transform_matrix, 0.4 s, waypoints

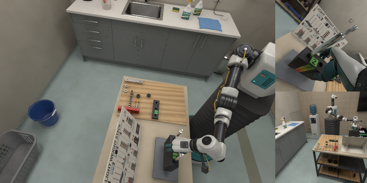R 656 -153 213, -8 -10 -99, 56 -83 3, 62, tips 15 9 124, 24 86 126, 7 86 126, -10 42 59, -22 41 53. Base. Camera 997 -204 1048, -48 -36 -80, -67 74 7
matrix: 0.827 0.556 -0.082 0.656 0.549 -0.830 -0.097 -0.153 -0.122 0.035 -0.992 0.213; gripper: 0.062; thumb: 0.015 0.009 0.124; index: 0.024 0.086 0.126; middle: 0.007 0.086 0.126; ring: -0.010 0.042 0.059; little: -0.022 0.041 0.053
base: 0.000 0.000 0.000

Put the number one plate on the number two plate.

matrix: 0.827 0.556 -0.083 0.656 0.549 -0.830 -0.096 -0.153 -0.123 0.034 -0.992 0.233; gripper: 0.060; index: 0.023 0.085 0.126; middle: 0.007 0.085 0.126; ring: -0.010 0.040 0.066; little: -0.022 0.040 0.059
base: 0.000 0.000 0.001
